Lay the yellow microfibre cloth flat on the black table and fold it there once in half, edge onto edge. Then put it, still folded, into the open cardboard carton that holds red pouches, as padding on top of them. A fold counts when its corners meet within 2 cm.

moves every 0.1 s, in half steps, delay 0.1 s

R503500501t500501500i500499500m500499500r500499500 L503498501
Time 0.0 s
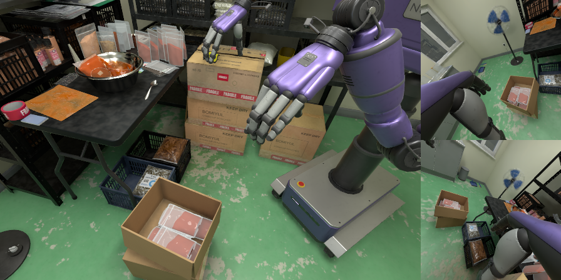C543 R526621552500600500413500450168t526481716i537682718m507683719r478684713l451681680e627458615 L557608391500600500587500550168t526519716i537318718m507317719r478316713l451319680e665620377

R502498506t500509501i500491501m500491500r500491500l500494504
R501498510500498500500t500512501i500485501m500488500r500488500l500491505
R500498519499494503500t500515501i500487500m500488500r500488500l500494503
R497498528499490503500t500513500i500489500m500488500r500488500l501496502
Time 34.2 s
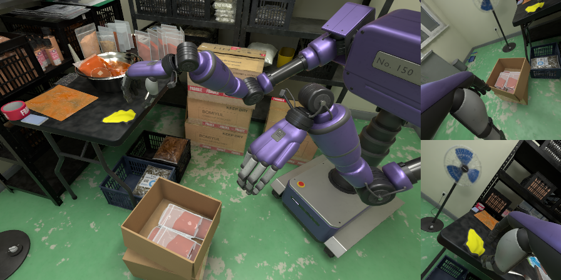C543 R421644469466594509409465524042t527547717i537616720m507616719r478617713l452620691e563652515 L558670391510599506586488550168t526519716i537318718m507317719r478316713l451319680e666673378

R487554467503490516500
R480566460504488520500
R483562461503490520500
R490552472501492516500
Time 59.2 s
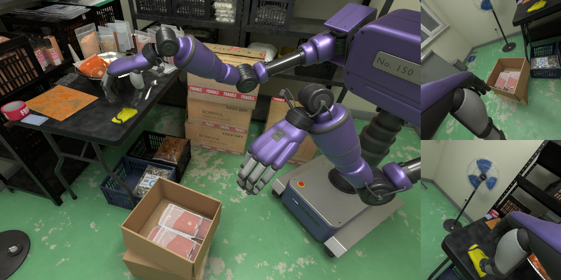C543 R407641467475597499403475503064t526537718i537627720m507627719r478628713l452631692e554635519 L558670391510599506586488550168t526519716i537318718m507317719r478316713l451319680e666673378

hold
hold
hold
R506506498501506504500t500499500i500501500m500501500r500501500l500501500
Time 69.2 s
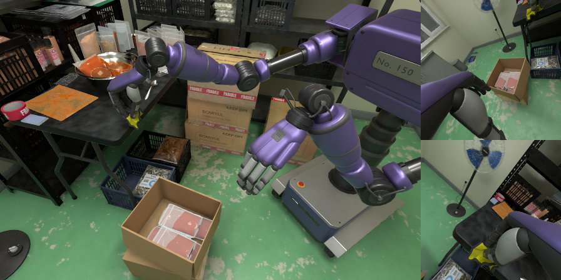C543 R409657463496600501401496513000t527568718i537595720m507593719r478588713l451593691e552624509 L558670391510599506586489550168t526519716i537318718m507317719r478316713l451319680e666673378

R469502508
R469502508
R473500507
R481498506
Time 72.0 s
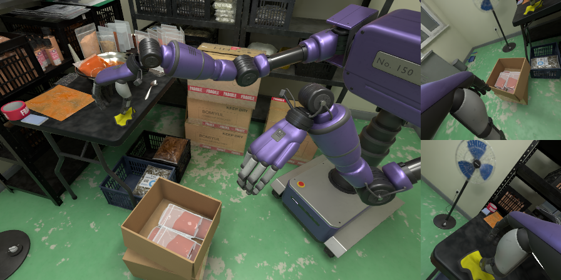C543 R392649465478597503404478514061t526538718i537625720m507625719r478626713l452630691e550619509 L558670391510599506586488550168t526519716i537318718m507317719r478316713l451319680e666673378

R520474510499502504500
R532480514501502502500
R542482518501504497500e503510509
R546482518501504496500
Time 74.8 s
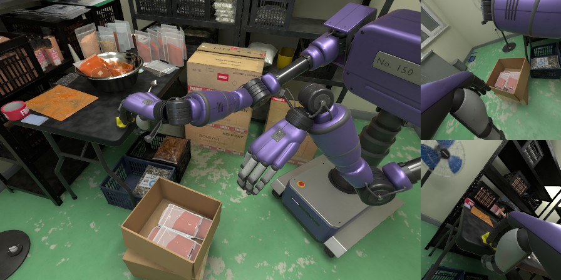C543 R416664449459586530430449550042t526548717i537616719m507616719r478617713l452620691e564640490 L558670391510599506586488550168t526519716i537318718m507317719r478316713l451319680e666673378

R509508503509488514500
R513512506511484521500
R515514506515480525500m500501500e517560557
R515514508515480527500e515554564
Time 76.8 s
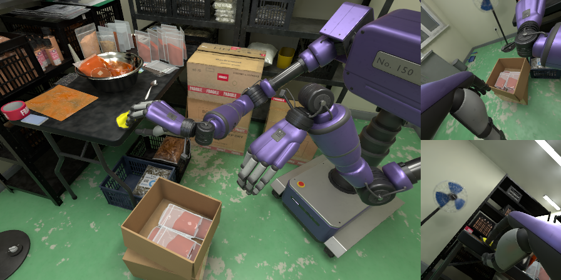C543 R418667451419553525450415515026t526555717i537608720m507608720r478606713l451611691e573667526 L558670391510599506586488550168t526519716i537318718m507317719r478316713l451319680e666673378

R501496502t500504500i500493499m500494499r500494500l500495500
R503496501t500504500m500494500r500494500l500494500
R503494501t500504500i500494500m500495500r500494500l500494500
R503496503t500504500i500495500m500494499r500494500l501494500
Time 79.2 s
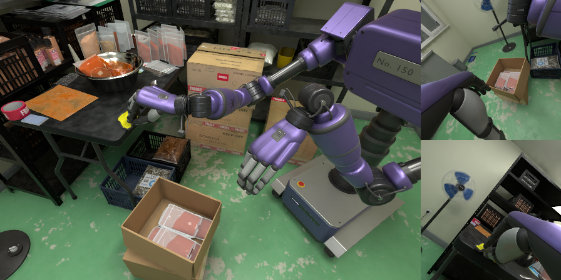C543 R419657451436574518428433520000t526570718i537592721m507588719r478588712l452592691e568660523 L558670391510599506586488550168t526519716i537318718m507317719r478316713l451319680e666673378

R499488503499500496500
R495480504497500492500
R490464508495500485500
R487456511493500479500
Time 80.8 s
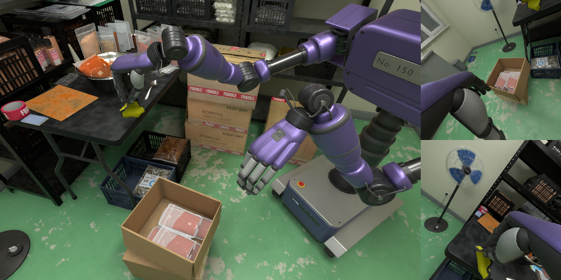C543 R416631456474596508408472527000t526570718i537592721m507588719r478588712l452592691e553628510 L558670391510599506586488550168t526519716i537318718m507317719r478316713l451319680e666673378

hold
hold
hold
hold
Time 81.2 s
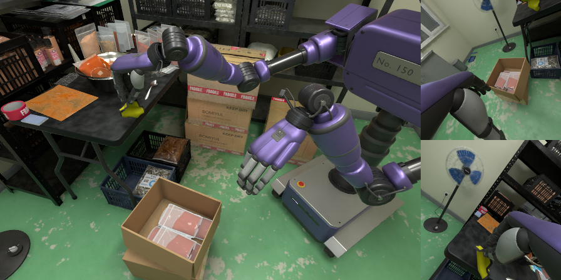C543 R416631456473596508408472527000t526570718i537592721m507588719r478588712l452592691e553628510 L558670391510599506586488550168t526519716i537318718m507317719r478316713l451319680e666673378

hold
hold
hold
hold
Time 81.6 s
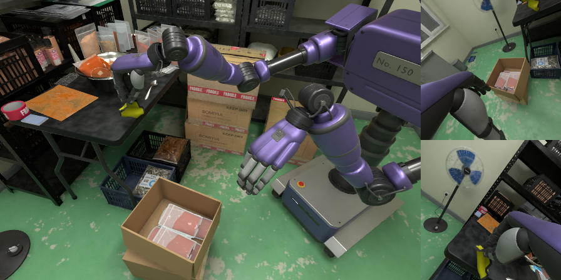C543 R416631456473596508408472527000t526570718i537592721m507588719r478588712l452592691e553628510 L558670391510599506586488550168t526519716i537318718m507317719r478316713l451319680e666673378

hold
R508496497499496498500
R513496496499490498500
R523496492499480496500
R530496488499474492500
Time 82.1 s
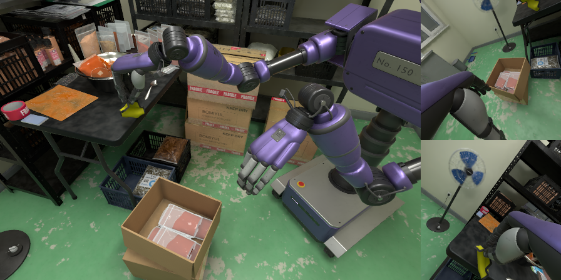C543 R418631455474596506406473521000t526570718i537592721m507588719r478588712l452592691e553630512 L558670391510599506586488550168t526519716i537318718m507317719r478316713l451319680e666673378

R533496487499470492500
R536498482497468491500
R535500484497470491500
R531502485499470490500
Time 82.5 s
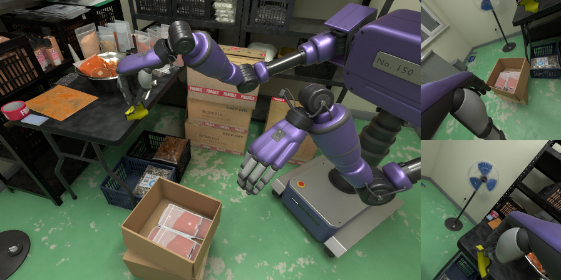C543 R425631451478598501402478499000t526570718i538592721m507588719r478588712l452592691e554634517 L558670391510599506586488550168t526519716i537318718m507317719r478316713l451319680e666673378

R530510482500470487500
R526518478500470487500
R523526480500470487500
R519528481499474490500
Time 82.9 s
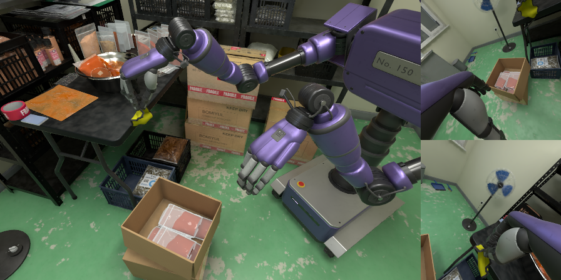C543 R432635446486599498404486475000t526571718i538592721m507588719r478588712l452592691e554634519 L558670391510599506586488550168t526519716i537318718m507317719r478316713l451319680e666673378

R513522487497482492500
R510512492499488496500
R507502496499494498500
hold
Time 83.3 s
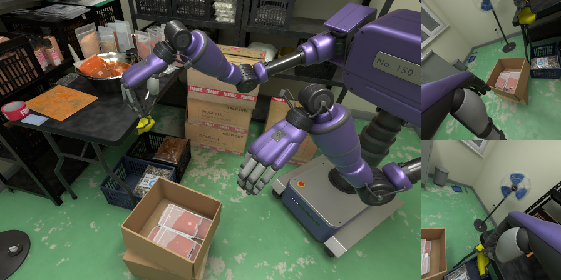C543 R434640443491600497408491463000t526571718i538592721m507588719r478588712l452592691e554635520 L558670391510599506586488550168t526519716i537318718m507317719r478316713l451319680e666673378

hold
hold
hold
hold
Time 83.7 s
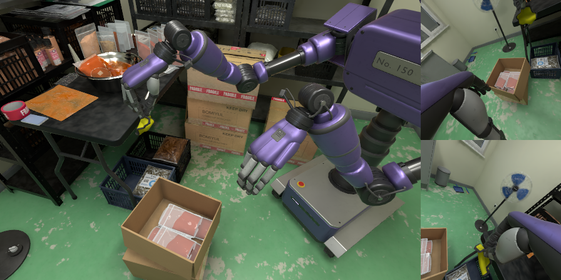C543 R435640443492600497408491463000t526571718i538592721m507588719r478588712l452592691e554635520 L558670391510599506586488550168t526519716i537318718m507317719r478316713l451319680e666673378

hold
hold
hold
hold
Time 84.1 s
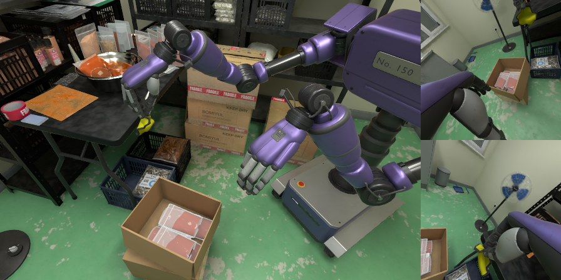C543 R435640443492600497408491463000t526571718i538592721m507588719r478588712l452592691e554635520 L558670391510599506586488550168t526519716i537318718m507317719r478316713l451319680e666673378

hold
hold
hold
hold
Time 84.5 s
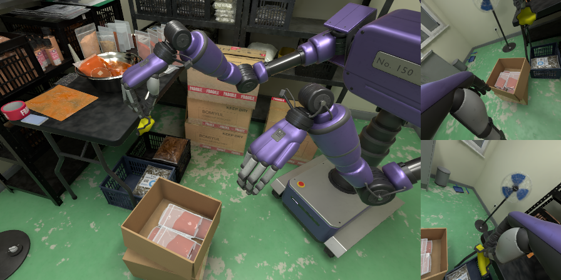C543 R435640443492600497408491463000t526571718i538592721m507588719r478588712l452592691e554635520 L558670391510599506586488550168t526519716i537318718m507317719r478316713l451319680e666673378

hold
hold
hold
hold
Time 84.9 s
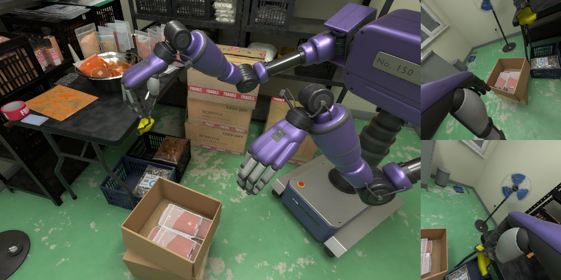C543 R435640443492600497408491463000t526571718i538592721m507588719r478588712l452592691e554635520 L558670391510599506586488550168t526519716i537318718m507317719r478316713l451319680e666673378

hold
hold
hold
hold
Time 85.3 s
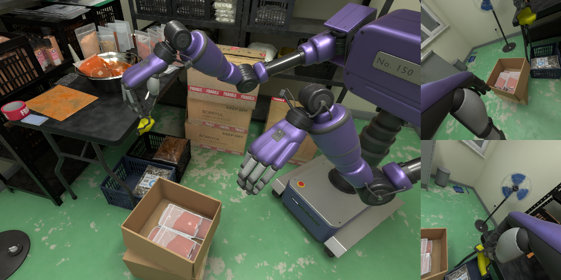C543 R435640443492600497408491463000t526571718i538592721m507588719r478588712l452592691e554635520 L558670391510599506586488550168t526519716i537318718m507317719r478316713l451319680e666673378

hold
hold
R503498509496500495500
R504498518494502489500
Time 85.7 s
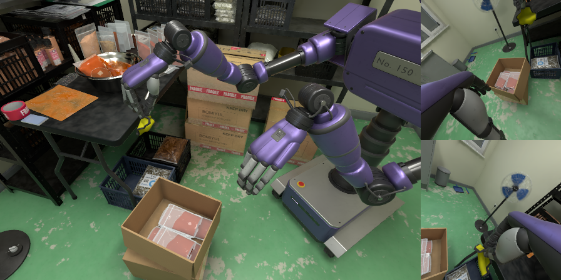C543 R435640443492600496408491463000t526571718i538592721m507588719r478588712l452592691e554635520 L558670391510599506586488550168t526519716i537318718m507317719r478316713l451319680e666673378

R504498530490504484500
R507496540487506479500
R508496544483506476500
R507498546483506476500
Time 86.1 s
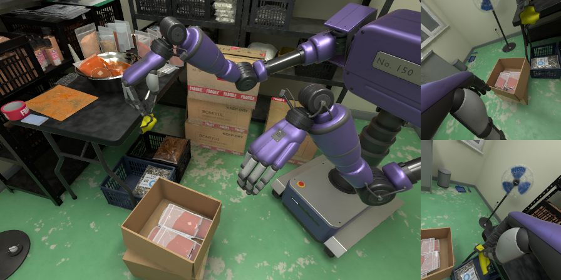C543 R436640450505599488406501466000t526571718i538592721m507588719r478588712l452592691e552631522 L558670391510599506586488550168t526519716i537318718m507317719r478316713l451319680e666673378

R508500544485506475500
R508500544485506475500
R508498542488506477500
R508498542489506479500
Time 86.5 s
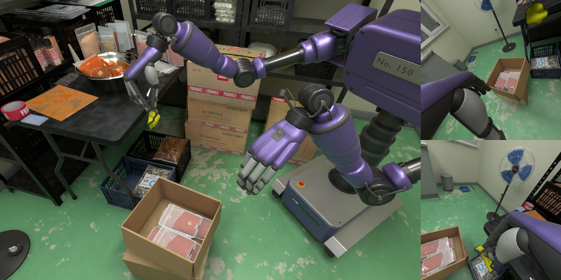C543 R439640458524594475406515469000t526571718i538592721m507588719r478588712l452592691e550627525 L558670391510599506586488550168t526519716i537318718m507317719r478316713l451319680e666673378

R508498531490504484500
R507498521494504489500
hold
R503496501502500499500
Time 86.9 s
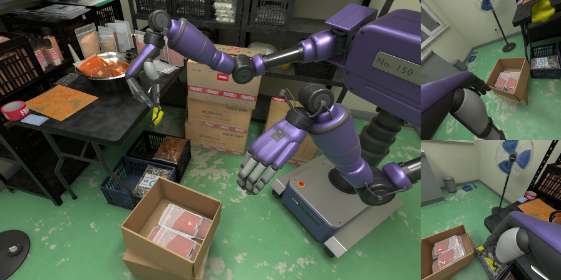C543 R441640464533588467408524470000t526571718i538592721m507588719r478588712l452592691e550625527 L558670391510599506586488550168t526519716i537318718m507317719r478316713l451319680e666673378

hold
R503498501
hold
hold
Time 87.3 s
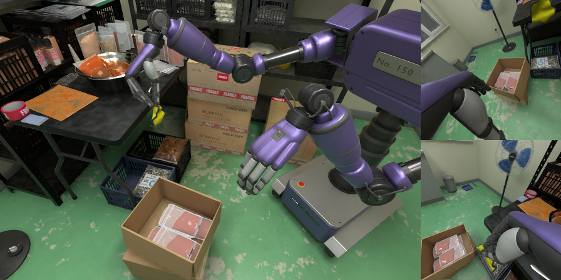C543 R441640464534588468408524470000t526571718i538592721m507588719r478588712l452592691e549625527 L558670391510599506586488550168t526519716i537318718m507317719r478316713l451319680e666673378

hold
hold
hold
hold
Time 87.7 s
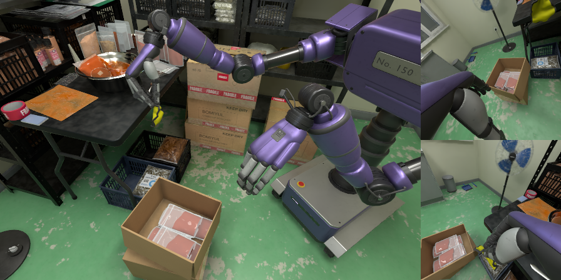C543 R441640464533589468408524470000t526571718i538592721m507588719r478588712l452592691e549625527 L558670391510599506586488550168t526519716i537318718m507317719r478316713l451319680e666673378

hold
hold
hold
hold
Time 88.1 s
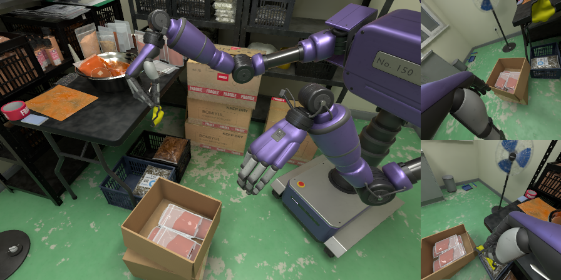C543 R441640464533589468408524470000t526571718i538592721m507588719r478588712l452592691e549625527 L558670391510599506586488550168t526519716i537318718m507317719r478316713l451319680e666673378

hold
hold
hold
hold
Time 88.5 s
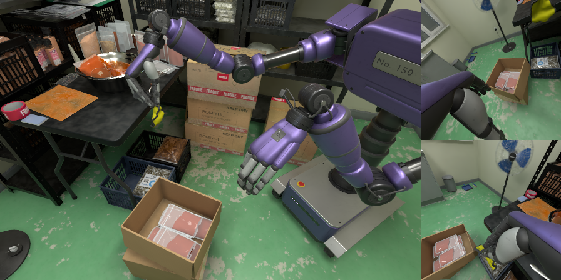C543 R441640464533589468408524470000t526571718i538592721m507588719r478588712l452592691e549625527 L558670391510599506586488550168t526519716i537318718m507317719r478316713l451319680e666673378

R497504497501500502500
R491510492501500504500
R482520485503500508500
R473528477501500510500
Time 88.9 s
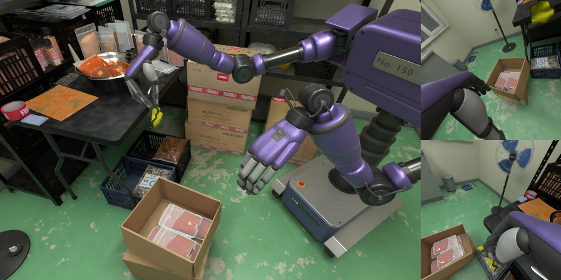C543 R438643462531590469407522470000t526571718i538592721m507588719r478588712l452592691e550625526 L558670391510599506586488550168t526519716i537318718m507317719r478316713l451319680e666673378

R468534475502500512500
R465536476503502516500
R466530480504504518500
R465524484502502518500
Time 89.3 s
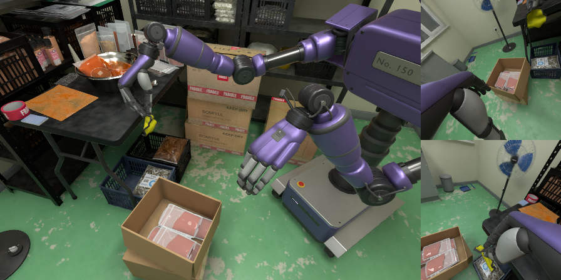C543 R429651457524593472406515470000t526571718i538592721m507588719r478588712l452592691e550625523 L558670391510599506586488550168t526519716i537318718m507317719r478316713l451319680e666673378

R466518493502502518500
R468512498502502518500
R469508502501504516500
R469506502501502516500m501497499
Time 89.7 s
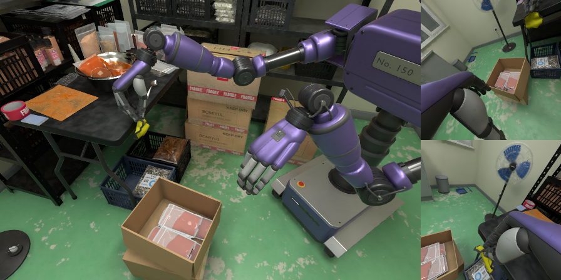C543 R421655456514596474405506470000t526571718i538592721m507588719r478588712l452592691e550626522 L558670391510599506586488550168t526519716i537318718m507317719r478316713l451319680e666673378

R468506505503502516500
R471504508503502516500
R471500508501502516500
R472500510502502518500
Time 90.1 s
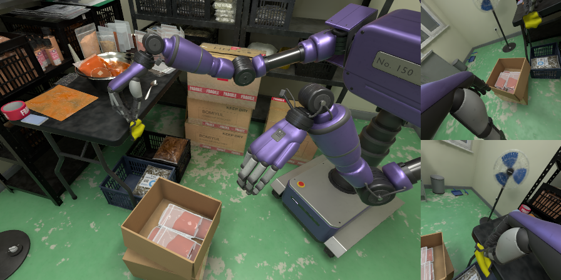C543 R412656457505597476405497470000t526571718i538592721m507588719r478588712l452592691e550626522 L558670391510599506586488550168t526519716i537318718m507317719r478316713l451319680e666673378

R472502511503502516500
R472502511503502514500
R472498510501502515500
R472496510501502515500
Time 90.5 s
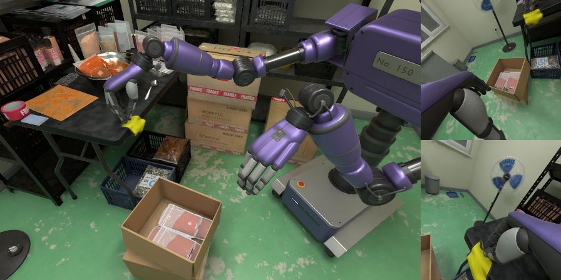C543 R405657459495598479405489471000t526571718i538592721m507588719r478588712l452592691e550626523 L558670391510599506586488550168t526519716i537318718m507317719r478316713l451319680e666673378

R472498510501504515500
R472498510501504515500
R472500511502504512500
R472498511502504512500
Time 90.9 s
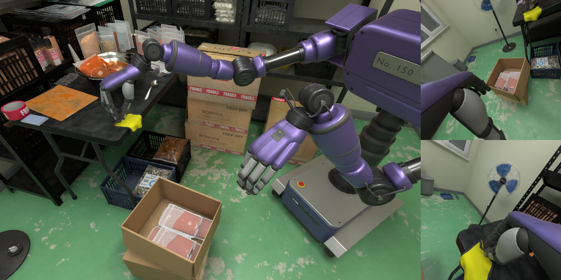C543 R397658461487597481406482472000t526571718i538592721m507588719r478588712l452592691e550626523 L558670391510599506586488550168t526519716i537318718m507317719r478316713l451319680e666673378

R472496510500504513500
R473498509500504513500
R476500510500504513500
R478498510500504513500
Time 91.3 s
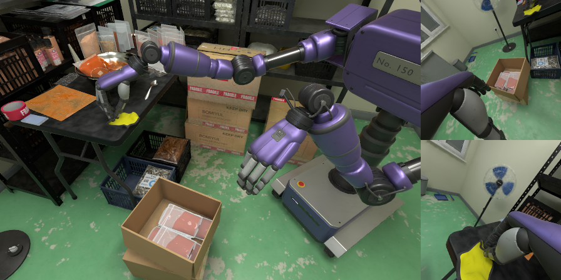C543 R390658463480596481407475474000t526571718i538592721m507588719r478588712l452592691e550624522 L558670391510599506586488550168t526519716i537318718m507317719r478316713l451319680e666673378

R484496508501504510500
R491498505
R501498502499502504500
hold
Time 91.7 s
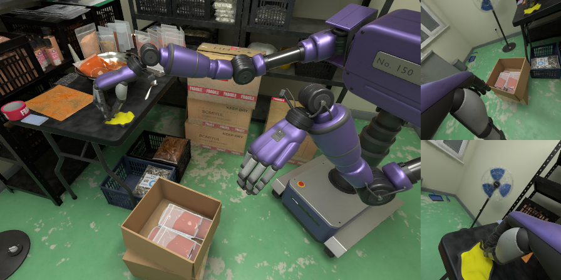C543 R387658464475595482407471475000t526571718i538592721m507588719r478588712l452592691e550624522 L558670391510599506586488550168t526519716i537318718m507317719r478316713l451319680e666673378

hold
R503498501
hold
hold
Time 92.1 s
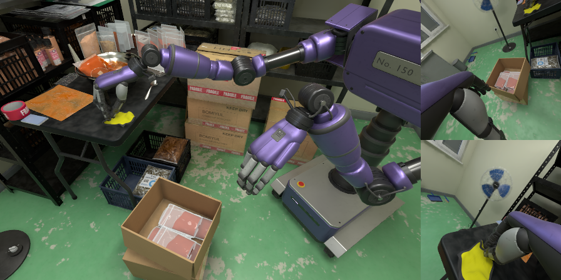C543 R387658464475595482408471475000t526571718i538592721m507588719r478588712l452592691e550625522 L558670391510599506586488550168t526519716i537318718m507317719r478316713l451319680e666673378

R506494500
R508490499503498501500
R513482500503496501500
R516476499503496501500
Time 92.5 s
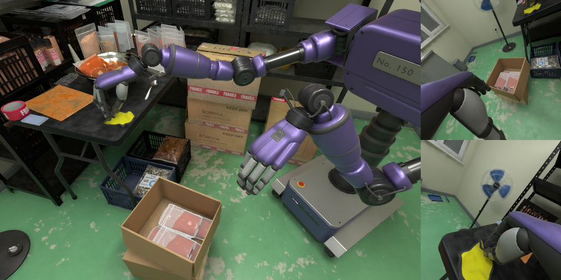C543 R388657464474595483408470474000t526571718i538592721m507588719r478588712l452592691e550626523 L558670391510599506586488550168t526519716i537318718m507317719r478316713l451319680e666673378

R520474497503494501500
R521476495503494503500
R525480494503496503500
R530486494502498506500
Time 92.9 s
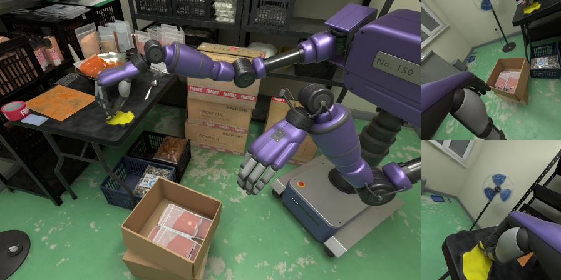C543 R392652462471595485410468470000t526571718i538592721m507588719r478588712l452592691e552631525 L558670391510599506586488550168t526519716i537318718m507317719r478316713l451319680e666673378

R530486494502498506500
R530492494502498506500
R529496492502498506500
R531500492502498506500e509518501
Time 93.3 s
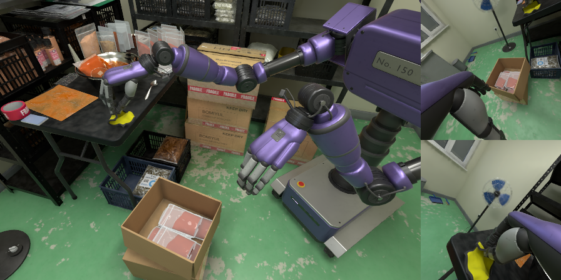C543 R398650461464592486413462469000t526571718i538592721m507588719r478588712l452592691e556642529 L558670391510599506586488550168t526519716i537318718m507317719r478316713l451319680e666673378

R529504492504498505500
R527506493502498506500
R527508493502498506500
R523510494501500504500
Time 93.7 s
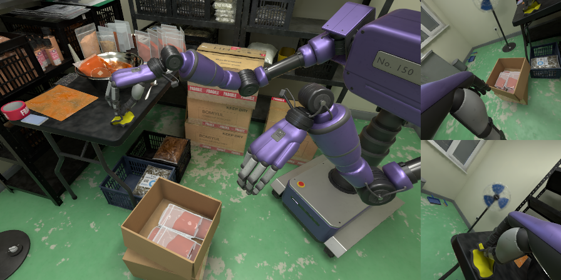C543 R404652459458590488416457468000t526571718i538592721m507588719r478588712l452592691e561650532 L558670391510599506586488550168t526519716i537318718m507317719r478316713l451319680e666673378

R517504494501500502500
R511500496503498501500
hold
hold
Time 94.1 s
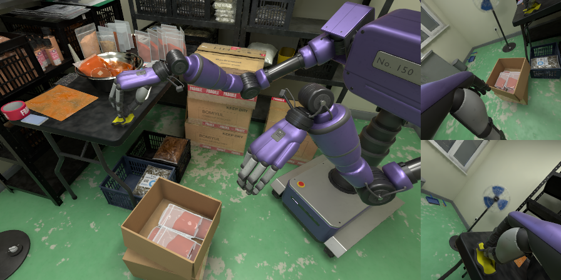C543 R406653458456589489417455468000t526571718i538592721m507588719r478588712l452592691e563653533 L558670391510599506586488550168t526519716i537318718m507317719r478316713l451319680e666673378

hold
hold
R506500500501502502500
R510504499501504504500
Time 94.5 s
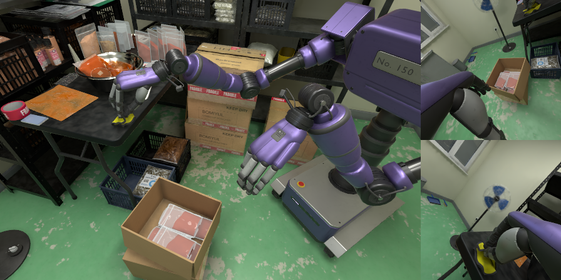C543 R406653458456589489417455468000t526571718i538592721m507588719r478588712l452592691e563653533 L558670391510599506586488550168t526519716i537318718m507317719r478316713l451319680e666673378

R516508497503506508500
R520510496503508509500
R521512495503510509500
R518510496503510508500
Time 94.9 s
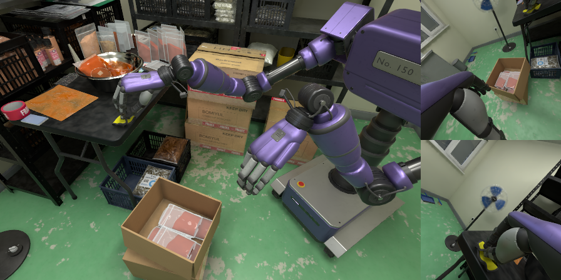C543 R410655458450586493418450472000t526571718i538592721m507588719r478588712l452592691e567660532 L558670391510599506586488550168t526519716i537318718m507317719r478316713l451319680e666673378

R514508497504506505500
R509504497503504501500
hold
R503498501
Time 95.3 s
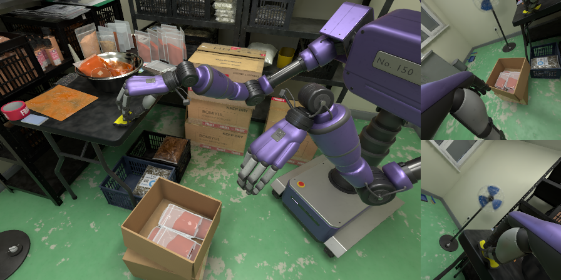C543 R411657457447585496418448475000t526571718i538592721m507588720r478588712l452592691e570663531 L558670391510599506586488550168t526519716i537318718m507317719r478316713l451319680e666673378

hold
hold
R501496502501500502500t502513496m500497498r500501500
Rt501504498i499498499m500505500r500508501l499507501
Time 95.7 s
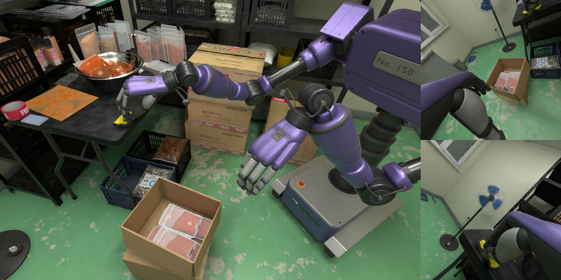C543 R411656457447585496418448475000t526571718i538592721m507588719r478588712l452592691e570663531 L558670391510599506586488550168t526519716i537318718m507317719r478316713l451319680e666673378

R498496501t501488500i499514501m500513500r500521501l499512500
R497494499t501481499i499516498m500520500r500528502l498524500
R497494499t501476501i500523499m500524501r500518499l501521499
R500494500t500485500i500514499m500515500r500509499l500515500
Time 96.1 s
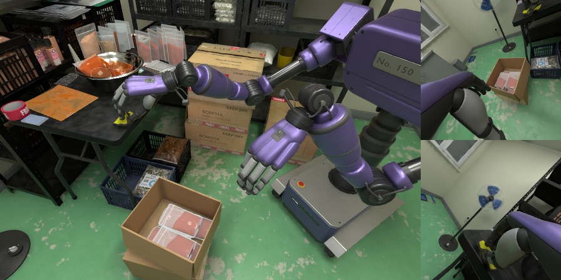C543 R410656457447585496418448475031t526553718i537609719m507610720r478615714l451616691e569662531 L558670391510599506586488550168t526519716i537318718m507317719r478316713l451319680e666673378

R504494499i500508500m500508500r500503499l501506500
R508496497t500495500
R508494497m500501500
R510492499
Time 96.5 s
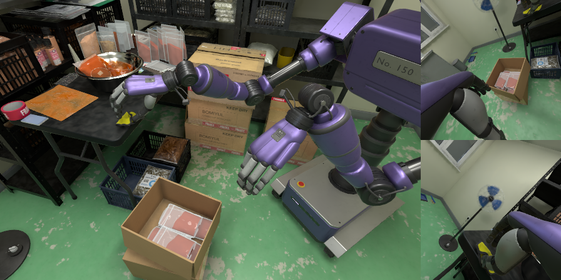C543 R411655456447585496418448475046t526545717i537617719m507618719r478618713l452622691e569663530 L558670391510599506586488550168t526519716i537318718m507317719r478316713l451319680e666673378

R510492499
R512492498t500501500
R514488497
R516484497t500502500
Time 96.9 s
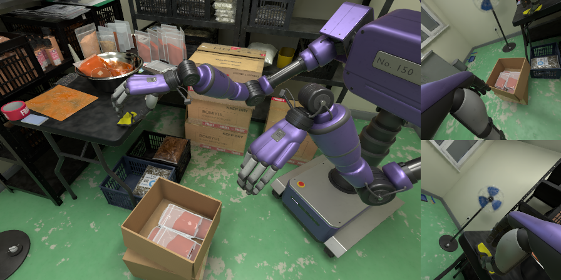C543 R413654456447585496419448475046t526545718i537617719m507618719r478618713l452622691e570664530 L558670391510599506586488550168t526519716i537318718m507317719r478316713l451319680e666673378

R515484499t500501500
R515486499
R513488500
R510490499
